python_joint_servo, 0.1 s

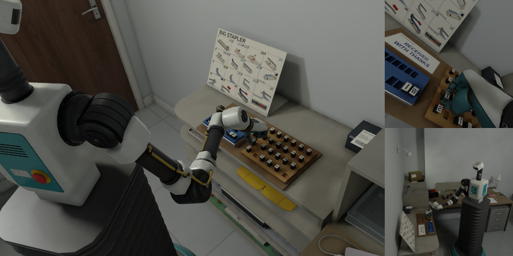R joints 7 23 85 0 -62 39, 469 -438 64, 0 0 -100, 82 -58 0, 5, tips 15 31 124, 16 59 126, 7 44 67, -10 42 60, -22 40 54. Torso joints 442. Base. Camera -411 -565 965, 68 30 -67, 26 -95 -15
arm.servo_j([0.114, 0.394, 1.487, 0.004, -1.080, 0.674])
arm.gripper.move(0.005)
arm.move_thumb(0.015, 0.031, 0.124)
arm.move_index(0.016, 0.059, 0.126)
arm.move_middle(0.007, 0.044, 0.067)
arm.move_ring(-0.010, 0.042, 0.060)
arm.move_little(-0.022, 0.040, 0.054)
torso.move(0.442)
base.move(0.000, 0.000, 0.000)

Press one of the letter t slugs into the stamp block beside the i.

arm.servo_j([0.218, 0.295, 1.435, -0.103, -1.144, 0.645])
arm.gripper.move(0.000)
arm.move_thumb(0.016, 0.035, 0.123)
arm.move_index(0.016, 0.055, 0.125)
arm.move_middle(0.007, 0.044, 0.069)
arm.move_ring(-0.010, 0.042, 0.061)
arm.move_little(-0.021, 0.040, 0.055)
